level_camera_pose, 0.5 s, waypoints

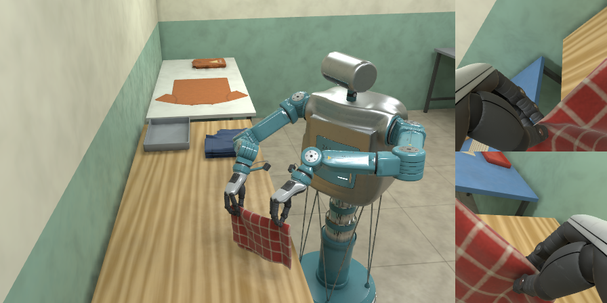R 19 807 1081, 11 96 -25, -69 -11 -72, 0, tips 15 37 126, 22 52 126, 4 52 126. L 149 749 947, -8 97 -25, 80 21 56, 0, tips 16 -38 123, 20 -54 125, 4 -53 124. Base. Camera 1018, -1 46 89, 100 2 0
R505702520511596475431489428000t500500500i500500500m500500500 L537687487492597475580521556000t500500500i500500500m500500500 B500500500

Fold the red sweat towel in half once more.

R501701519493598482431482430000t501520493i498487495m501492496 L535694485488598482573521565000t500490496i500508497m500503499
